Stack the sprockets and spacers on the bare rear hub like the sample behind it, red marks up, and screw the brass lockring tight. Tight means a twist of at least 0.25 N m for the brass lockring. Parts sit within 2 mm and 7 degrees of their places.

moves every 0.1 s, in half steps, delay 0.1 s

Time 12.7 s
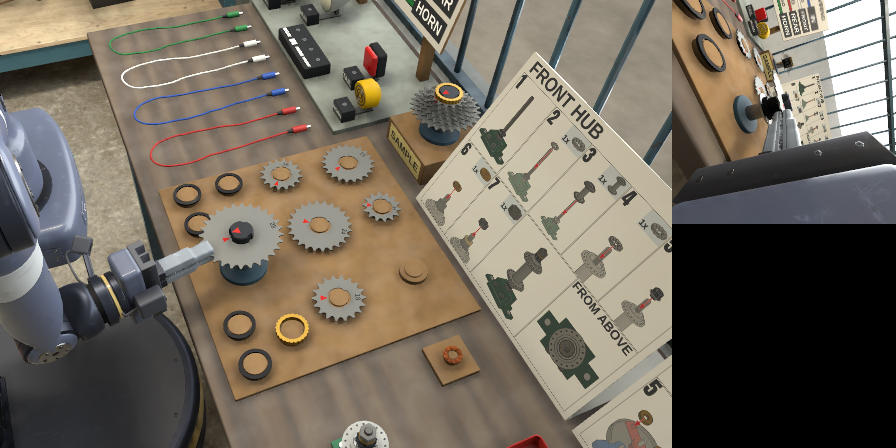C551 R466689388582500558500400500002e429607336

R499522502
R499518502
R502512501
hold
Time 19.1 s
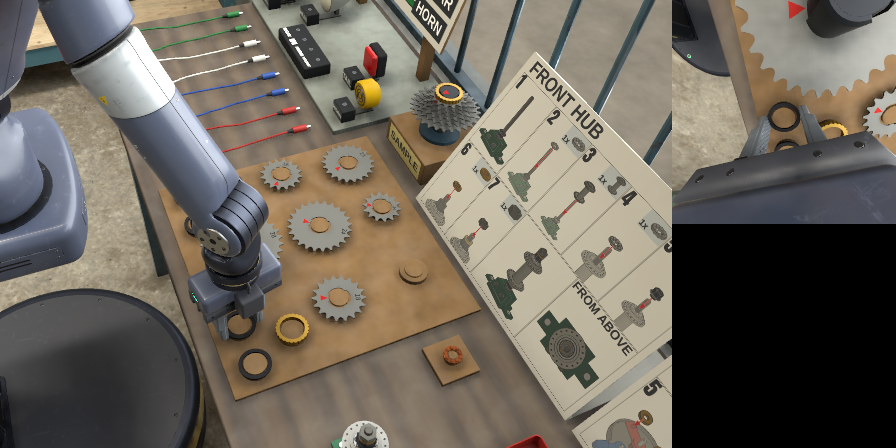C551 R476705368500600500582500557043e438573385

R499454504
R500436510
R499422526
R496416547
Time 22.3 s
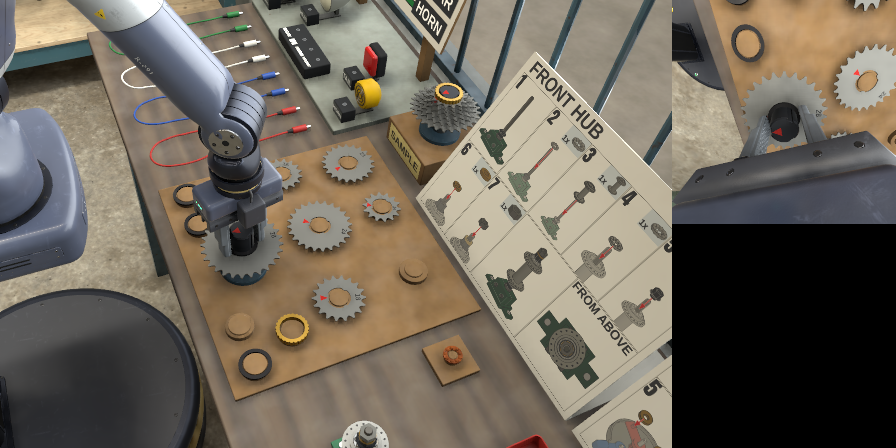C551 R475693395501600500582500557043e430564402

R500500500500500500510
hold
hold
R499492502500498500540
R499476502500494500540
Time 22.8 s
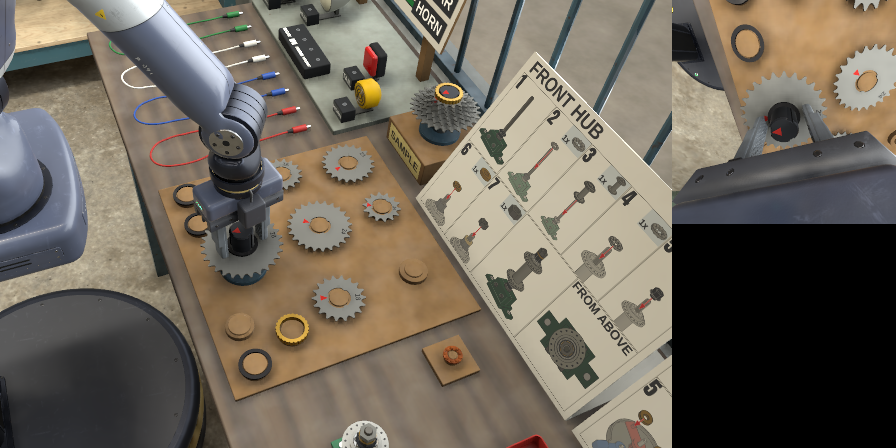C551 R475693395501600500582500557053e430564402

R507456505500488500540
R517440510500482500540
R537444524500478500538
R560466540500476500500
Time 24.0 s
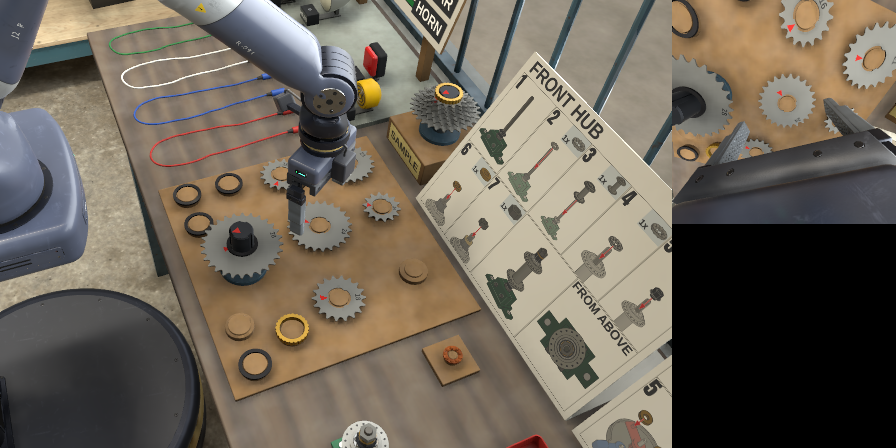C551 R503694414500600500549500587110e445574411

R500516500
R498506499
hold
R498500499
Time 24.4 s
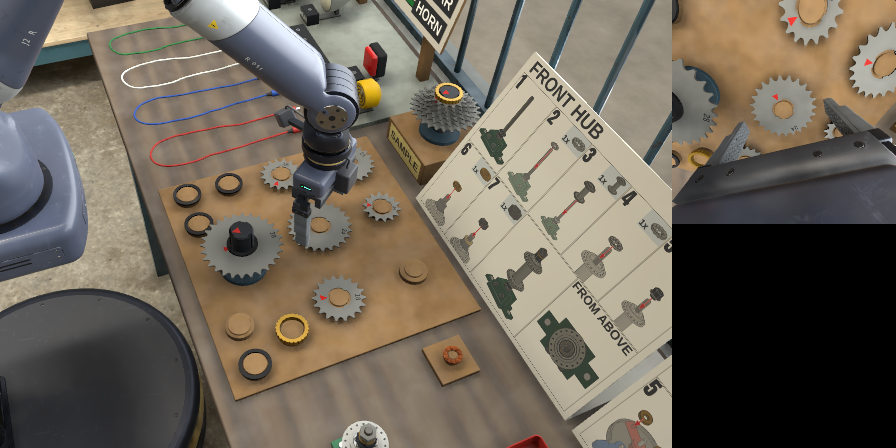C551 R504699415500600500546500589110e448577412

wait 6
R497498498
hold
hold
hold
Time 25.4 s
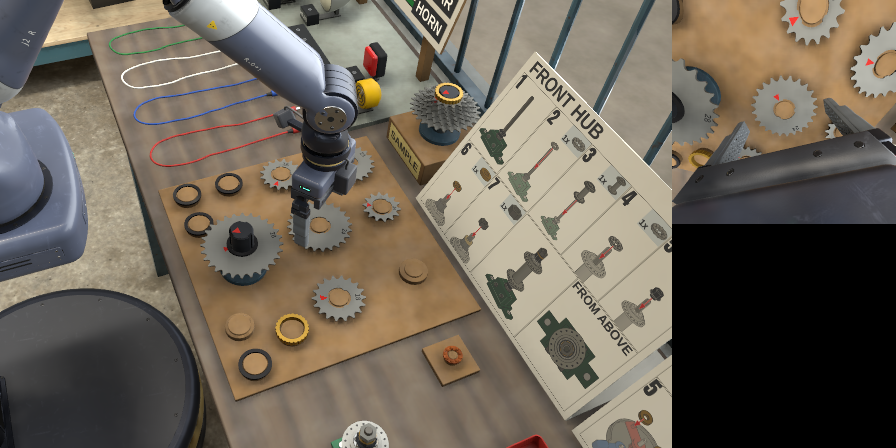C551 R503699415500600500546500589110e448577411

R498512499
R497526500
R497526500
R500520500
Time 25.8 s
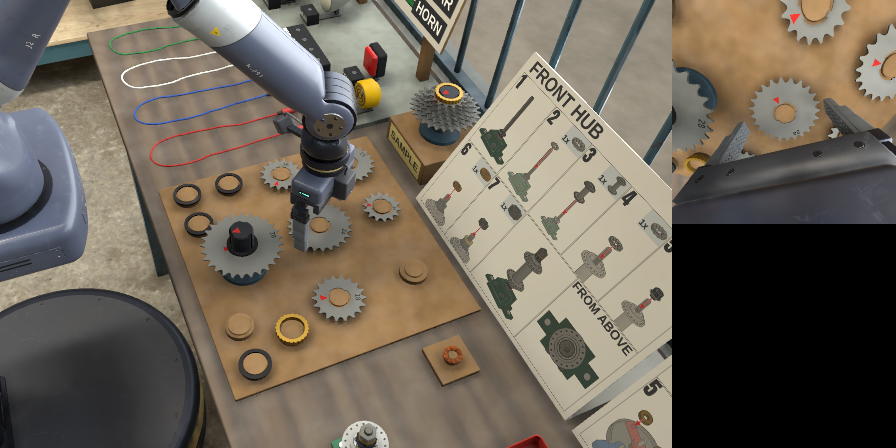C551 R503703415500600500546500589110e449579412

R500512500
R500506500
R498502499
hold
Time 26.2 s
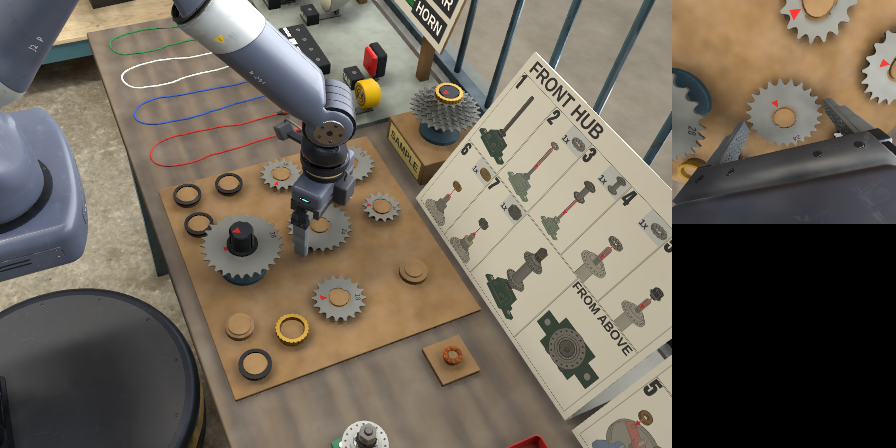C551 R504705415500600500546500589110e451580412

R498500499500498500478
hold
hold
hold
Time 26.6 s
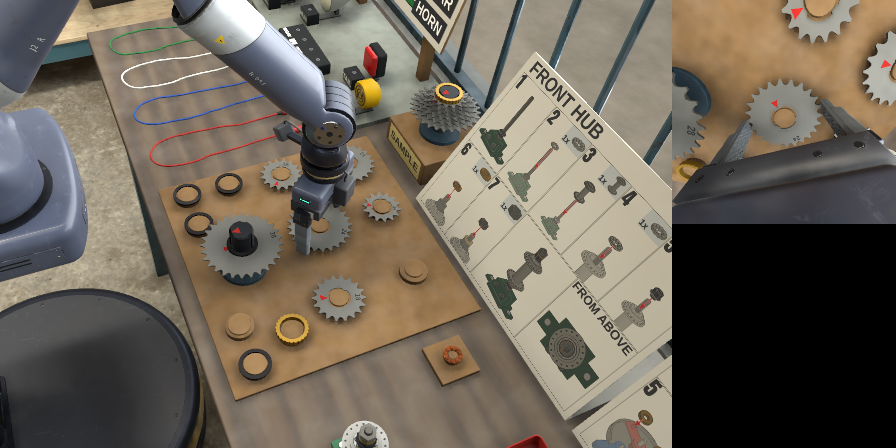C551 R503705415500600500545500589100e451581412

R497496500
R497486500
R498474499500498500500
R495454497500486500500
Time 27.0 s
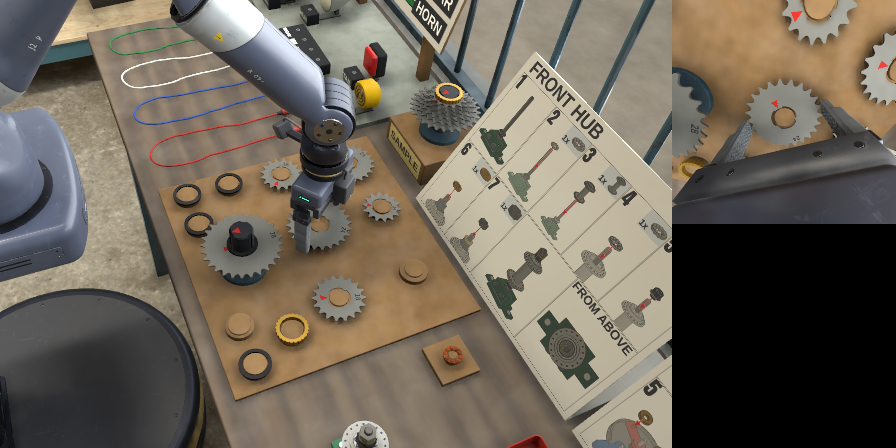C551 R503704415500600500545500589100e451580412

R490438493500472500500
R479426485500466500500
R464426475500464500500
R448436463500464500500
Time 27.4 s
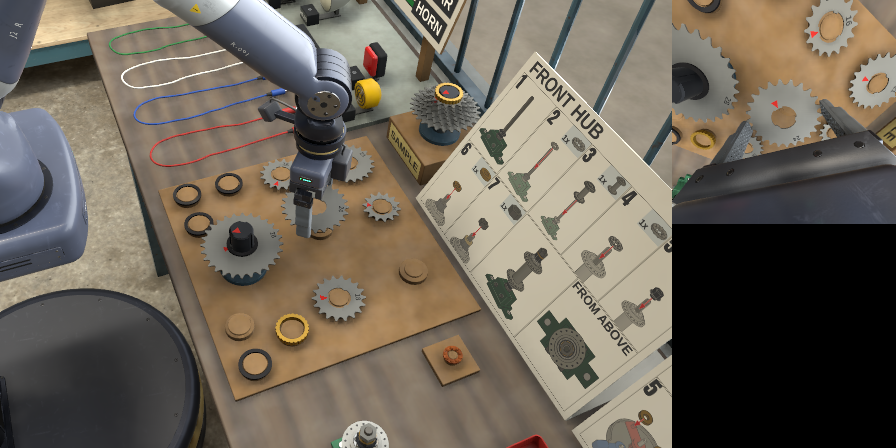C551 R500690413501600500526500597100e443573411

R437452458500466500500
R430468453500466500500
R428482449499464502500
R432494451499464502500
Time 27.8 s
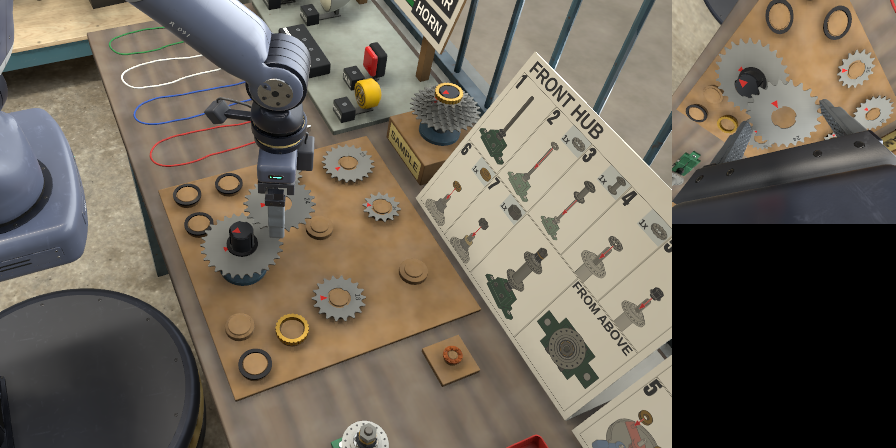C551 R486681403501600501499499600100e428563406

R439504459499466502500
R460512474500478500500
R482514487500490500500
R493510495
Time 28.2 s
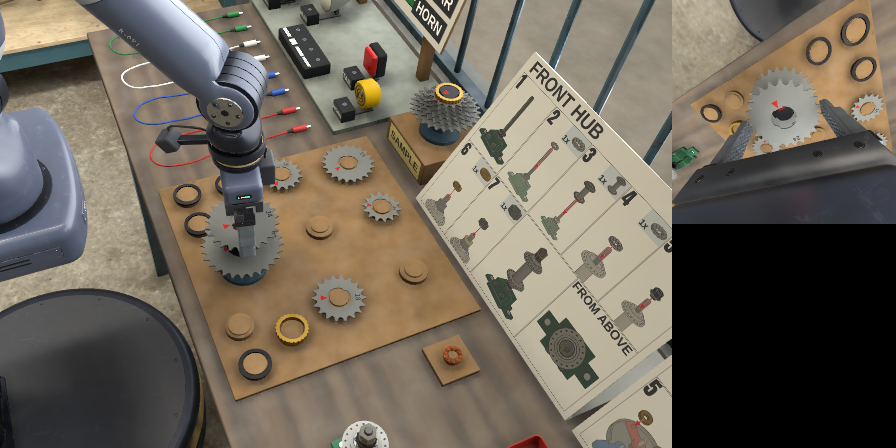C551 R475682395501600501478500598100e421560403

hold
R500500500
R500500500
hold
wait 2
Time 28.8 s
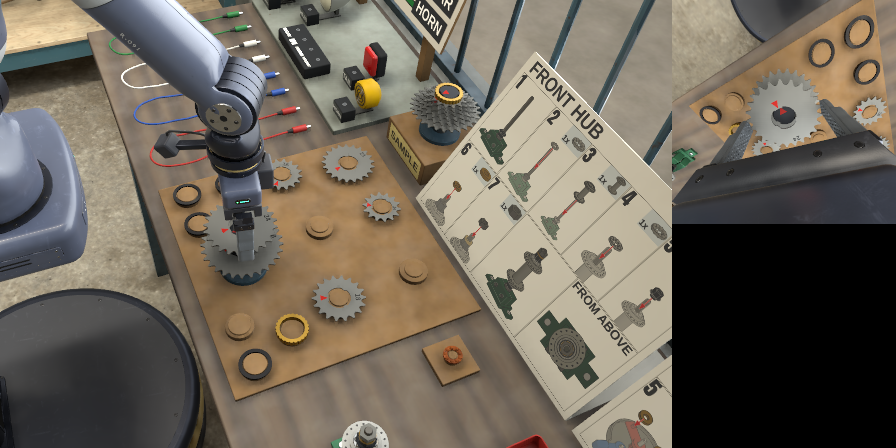C551 R475684395500600500478500598100e422560403

R500506500
R500512500
R499518502
R497520500
R498526499
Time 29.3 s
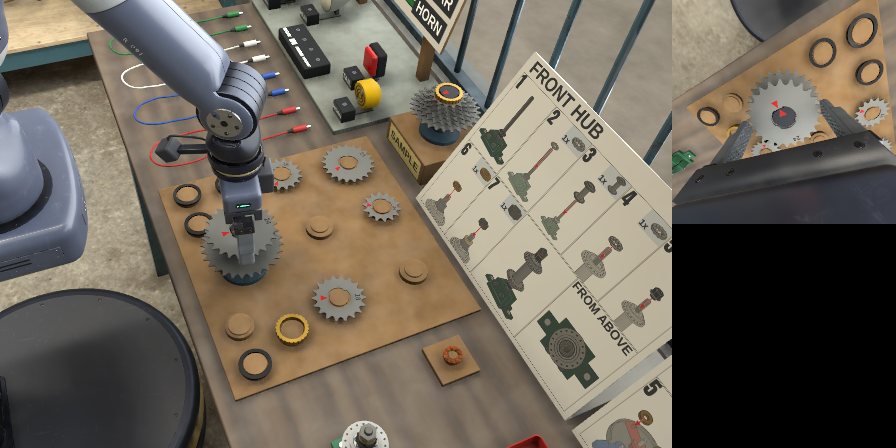C551 R475686395500600500478500598100e424561402

R498530499
R498526499
R498516499
R498506499
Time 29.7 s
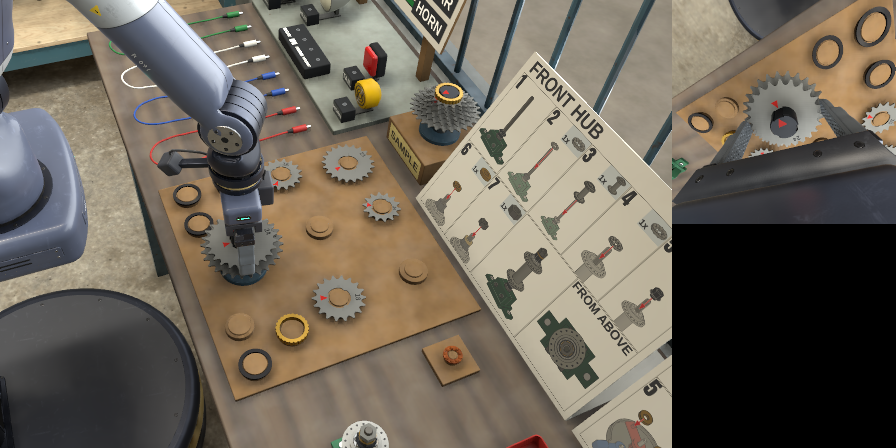C551 R475692395501600500478500598100e429563402

hold
hold
R498500499500498500514
hold
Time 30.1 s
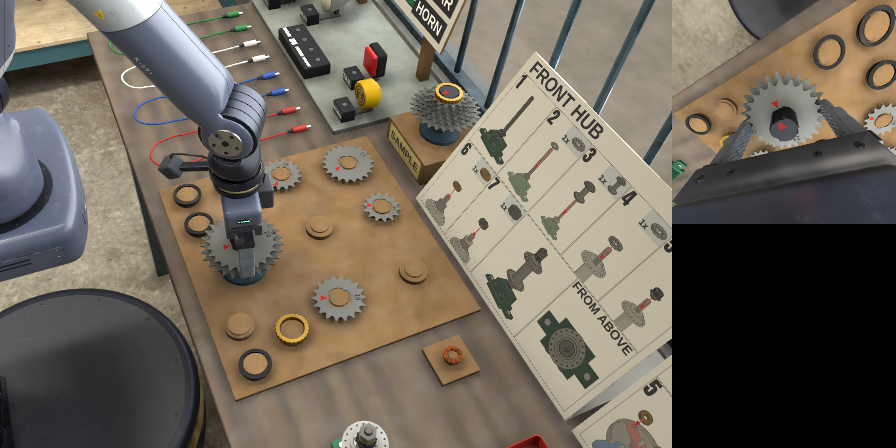C551 R475693395501600500478500598100e430564402

hold
hold
R500490500
R500474500
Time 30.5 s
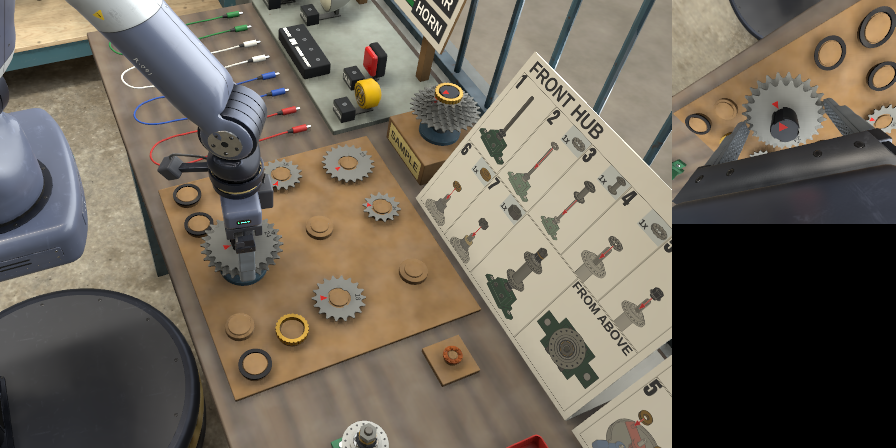C551 R475693395500600500477500597110e430564401

R500458493
R502442480
R507446459
R511464432
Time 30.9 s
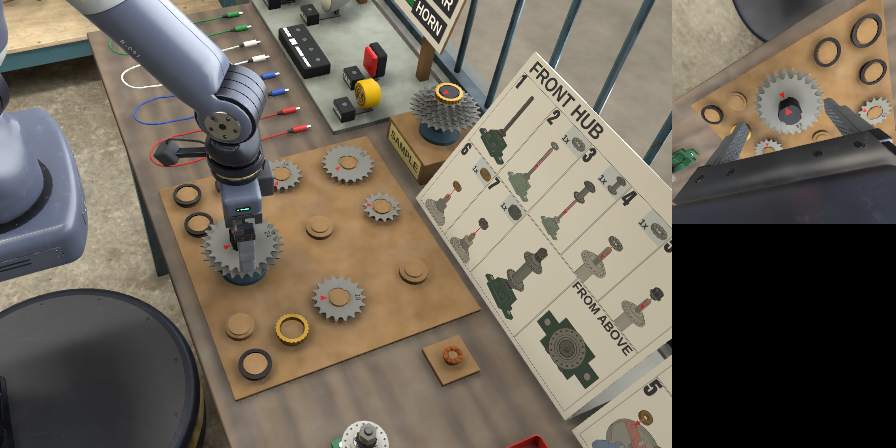C551 R476683392501600500477500597110e423561402

R515484413500502500460
R517496404500502500460
R517506404499500502460
R516516408499500502460
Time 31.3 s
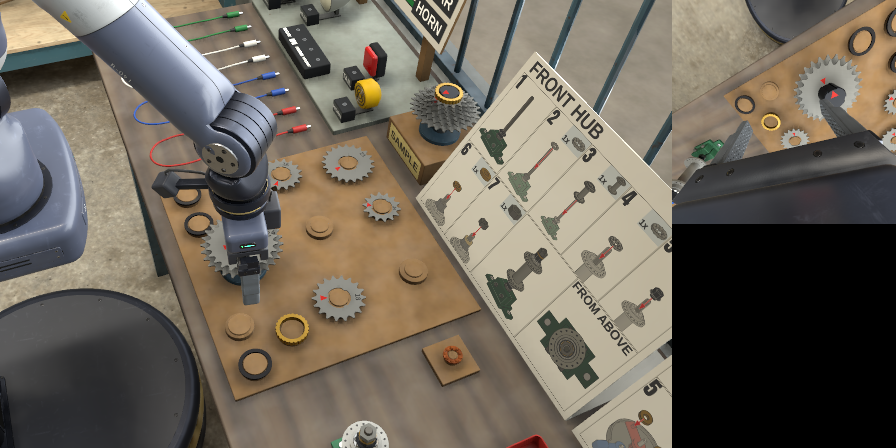C551 R479680373501600501478499598095e423561395

R515530417498500499468
R514550429
R509562450
R505564472
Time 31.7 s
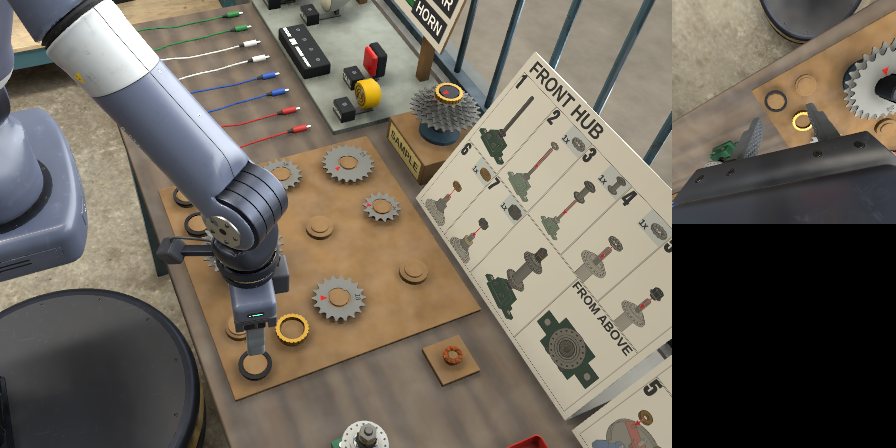C551 R482688356500600501478499598059e430568384

R501552488
R500532497
R498516499
R500508500
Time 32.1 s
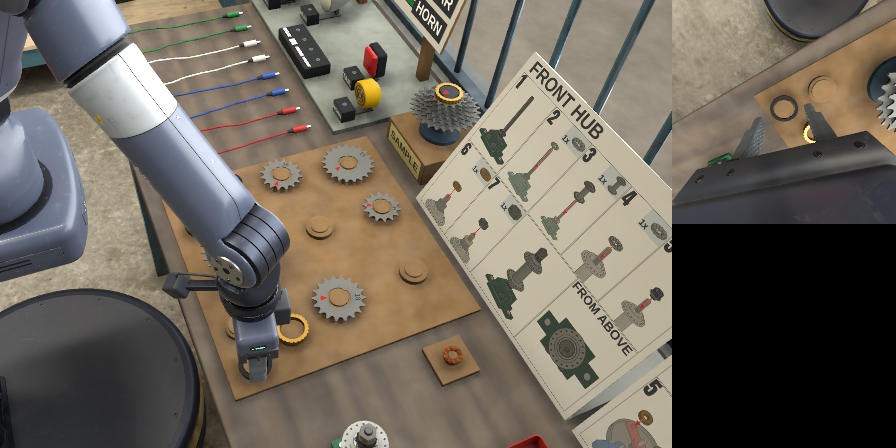C551 R483698354500600500478500598059e437574379

hold
hold
hold
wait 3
R499512502
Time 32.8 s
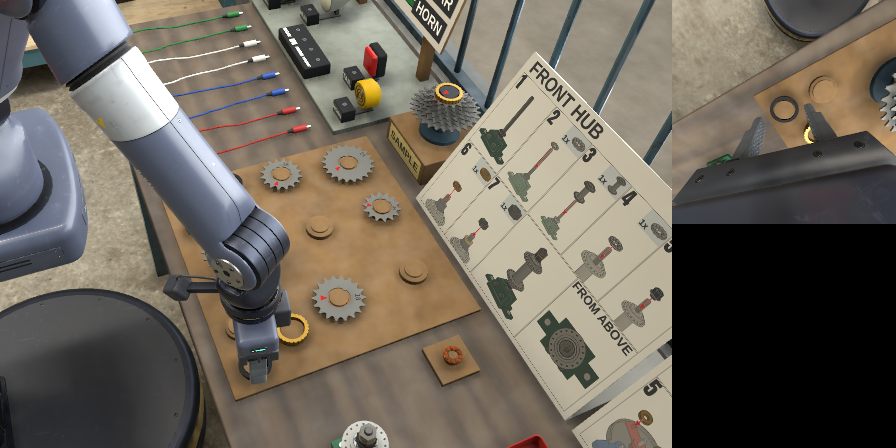C551 R483699353501600500478500598059e437574379

R499524502
R499526502
R499520502
R497512500
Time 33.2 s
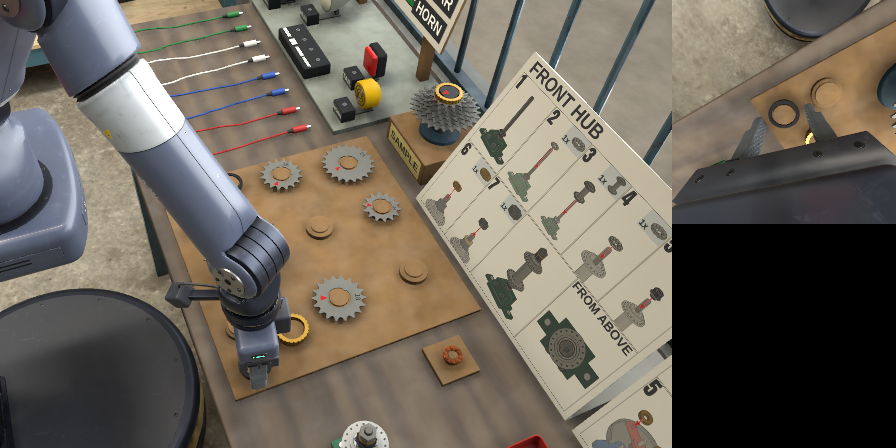C551 R483703354501600500478500598059e439576378

R497508500
hold
R500500500
R500498500500502500473
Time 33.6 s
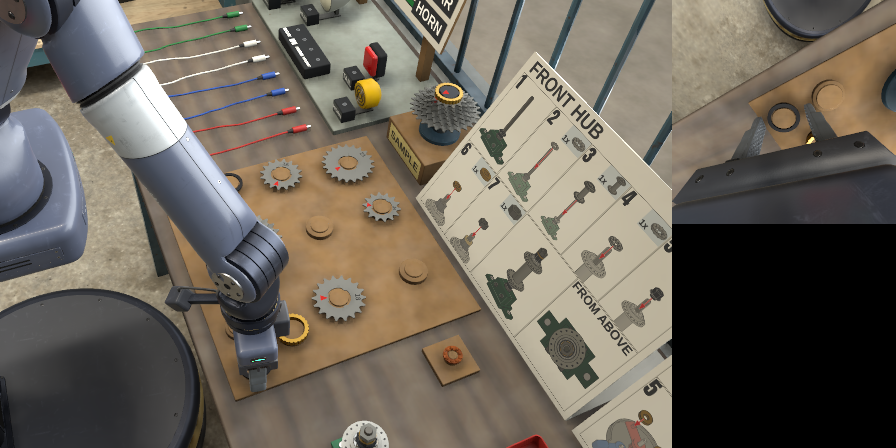C551 R483705354501600500478500598059e440577377

hold
R500500500500500500500
hold
hold
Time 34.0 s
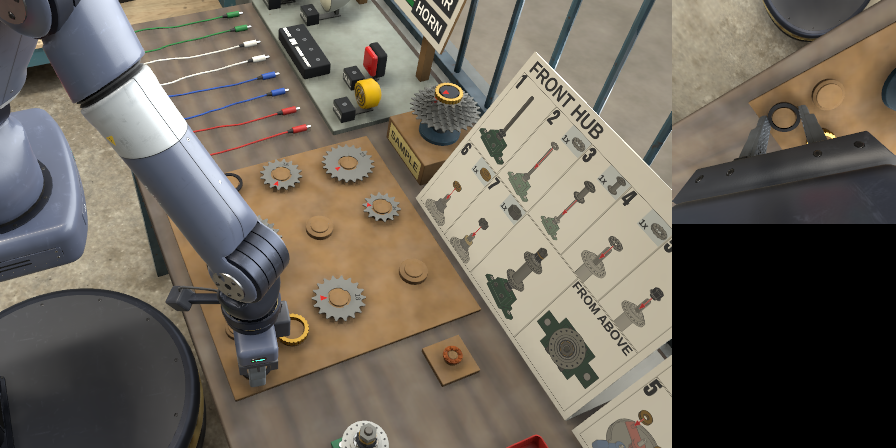C551 R483705354500600500478500598044e440578377

hold
R499498502
R499486502
R499472502
R498452506
R497434515
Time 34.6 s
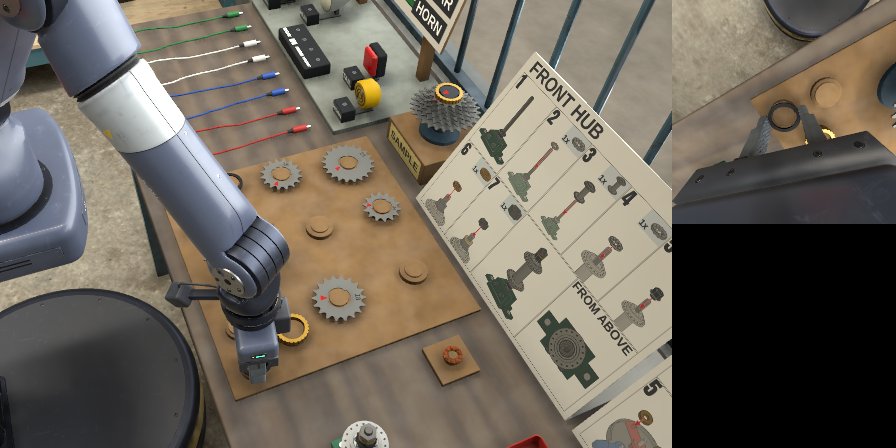C551 R483702354501600500478500598043e439576378

R492422536
R487424560
R485438580
R482456595
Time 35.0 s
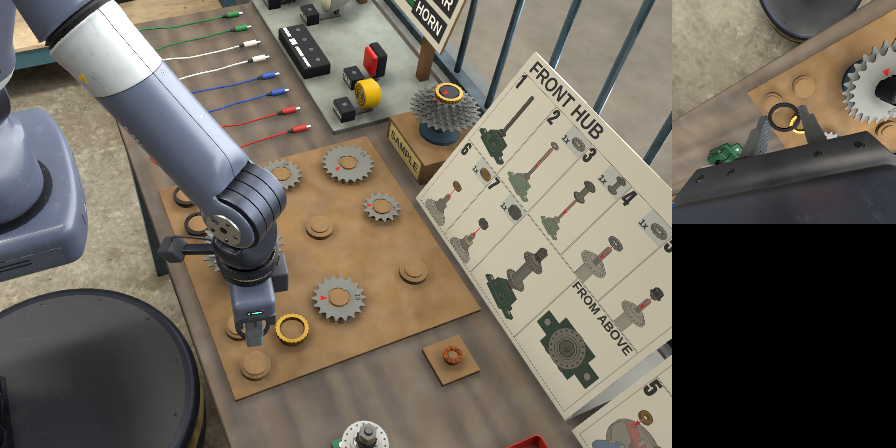C551 R481687361501600500478500598043e429567386

R481474602
R481488602
R482500595
R485506580
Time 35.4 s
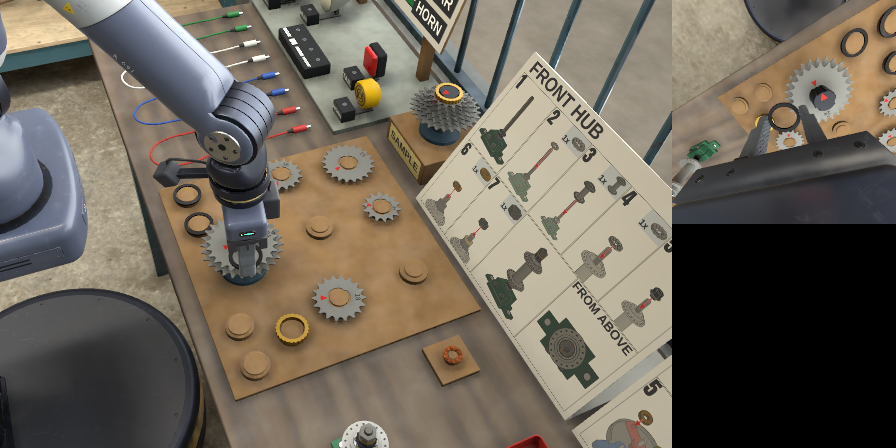C551 R478680383501600499478501598043e422560398

R490512552
R494516525
R499512509
hold
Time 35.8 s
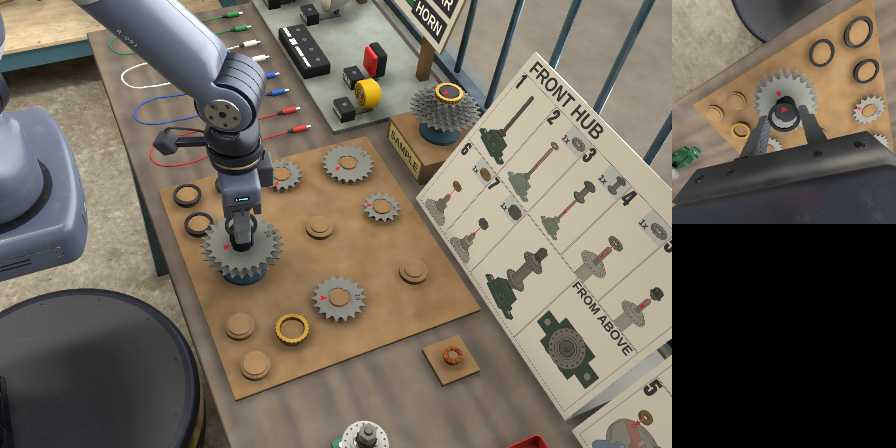C551 R475682395501600500478500598043e421560403

R500502500
hold
hold
hold
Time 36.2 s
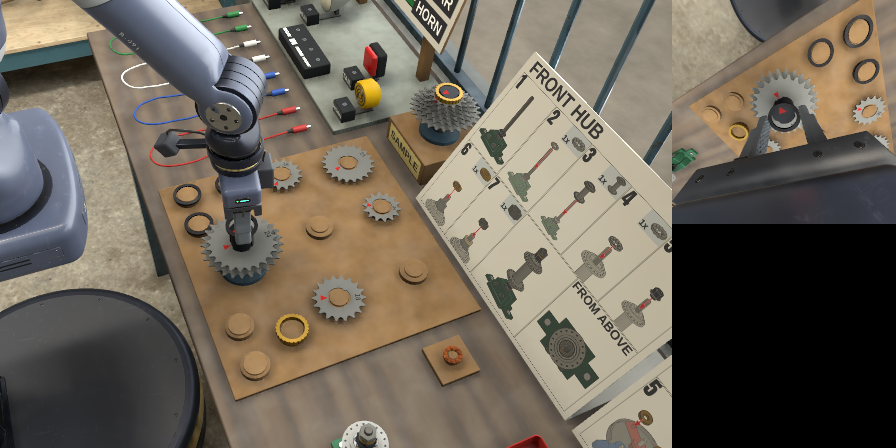C551 R475683395501600500478500598043e422560403

hold
R498506499
R497512498
R498516499
R500518500
R498526499
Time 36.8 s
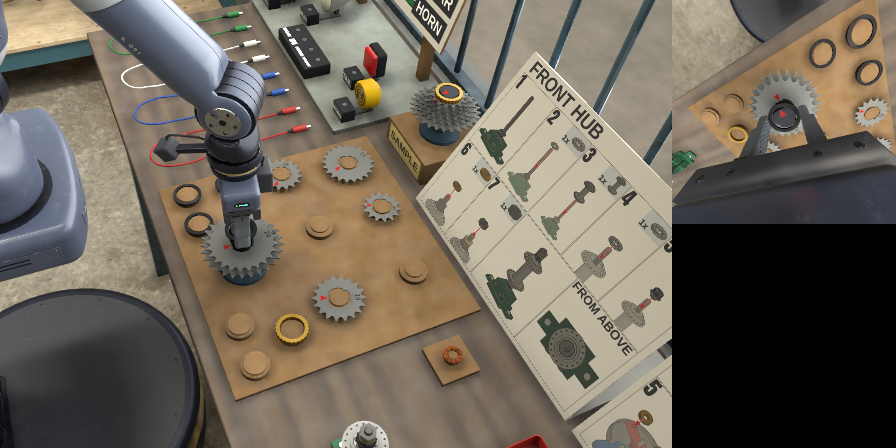C551 R475686395501600500478500598043e423561402

R498530499
R500524500
R500514500
R498506499
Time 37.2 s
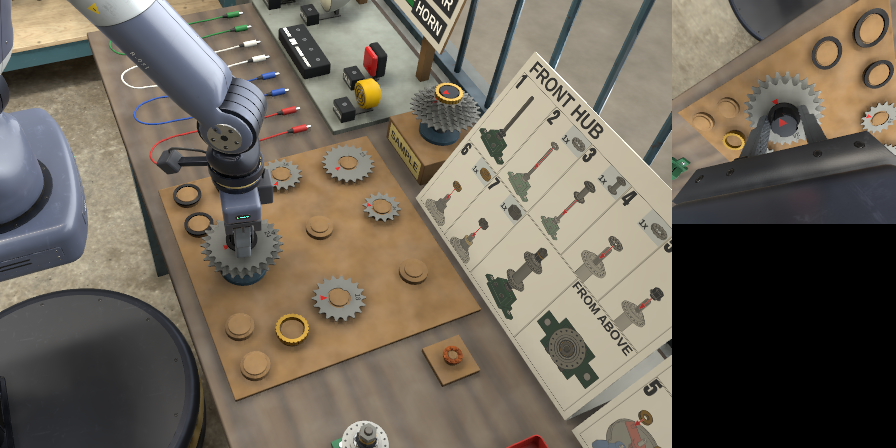C551 R475691395500600500478500598043e428563402

R498502499
hold
hold
R500500500500500500514
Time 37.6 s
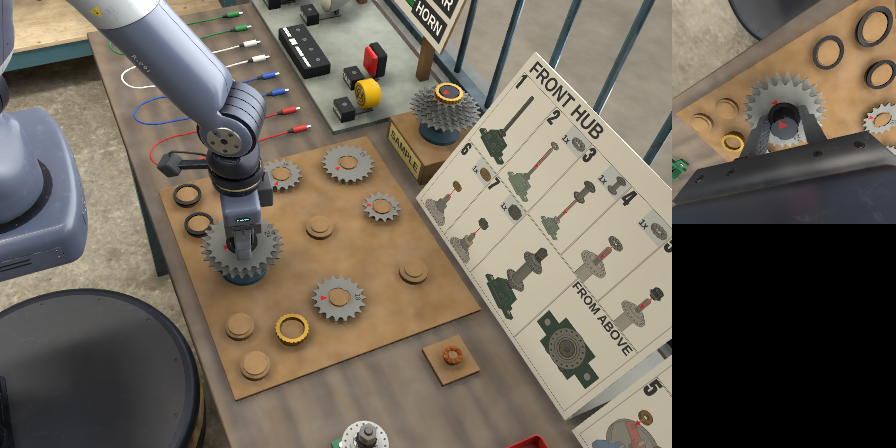C551 R475692395501600500478500598043e429563402

R500500500500500500510
hold
hold
R500490500500502500540
